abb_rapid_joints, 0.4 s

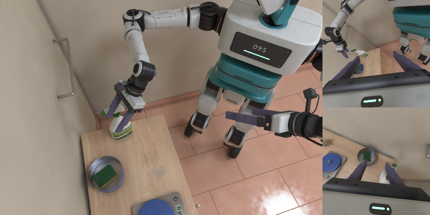R joints 84 61 -79 105 -126 83 71, 585 -386 291, 54 -28 -80, -47 -88 -1, 69. L joints 71 36 -42 101 116 -92 109, 396 39 424, -22 -73 -65, -70 58 -42, 128. Torso joints 384. Camera 865 -33 1089, -46 -24 -86, -47 88 1
T_ROB_R: MoveAbsJ [83.7,61.5,-78.6,104.9,-126.2,83.5,71.2], vmax, fine, tool0;
T_ROB_R: g_MoveTo 68.9;
T_ROB_L: MoveAbsJ [71.1,35.7,-41.7,101.2,116.1,-91.7,108.6], vmax, fine, tool0;
T_ROB_L: g_MoveTo 128.0;
Set_torso [384.2];

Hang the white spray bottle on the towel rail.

T_ROB_R: MoveAbsJ [84.6,71.7,-75.1,114.1,-117.3,90.9,72.5], vmax, fine, tool0;
T_ROB_R: g_MoveTo 64.9;
T_ROB_L: MoveAbsJ [71.1,35.7,-41.7,101.1,116.0,-91.7,108.6], vmax, fine, tool0;
